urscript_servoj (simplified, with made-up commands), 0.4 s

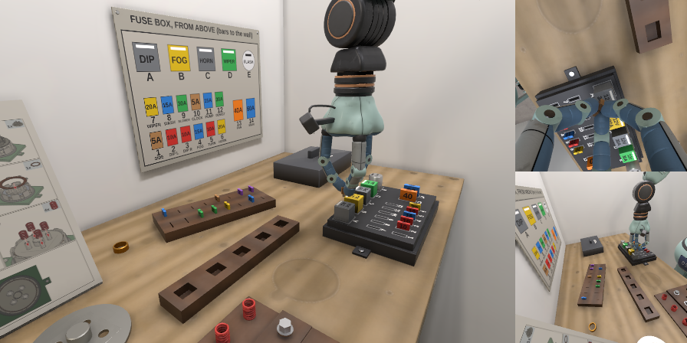R joints 26 10 128 7 35 30, 315 -159 103, 1 0 -100, 48 -88 0, 2, tips 0 -12 147, 6 5 145, -7 5 145. Torso joints 273. Base. Camera 241 308 282, 44 -84 -31, -89 -45 -4
servoj([0.4572, 0.1695, 2.2362, 0.1146, 0.6065, 0.5276])
rq_move(251)
set_thumb([0.000, -0.012, 0.147])
set_index([0.006, 0.005, 0.145])
set_middle([-0.007, 0.005, 0.145])
set_torso([0.273])
set_base([0.000, 0.000, 0.0000])

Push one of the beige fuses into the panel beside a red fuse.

servoj([0.5216, 0.0897, 2.4363, 0.1487, 0.4973, 0.9440])
rq_move(255)
set_thumb([0.000, -0.002, 0.142])
set_index([-0.002, -0.001, 0.140])
set_middle([0.001, -0.001, 0.140])
